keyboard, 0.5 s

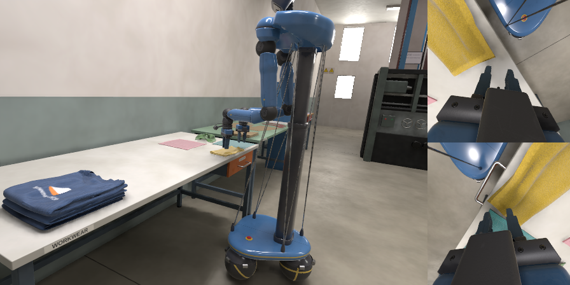R 241 388 2000, 0 100 0, -96 0 -29, 32. L 106 387 1751, 0 100 0, 29 0 -96, 32. Base. Camera 1266, 1 20 98, 100 -7 0

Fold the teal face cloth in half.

R> a1 r5 L> a1 r5 w1
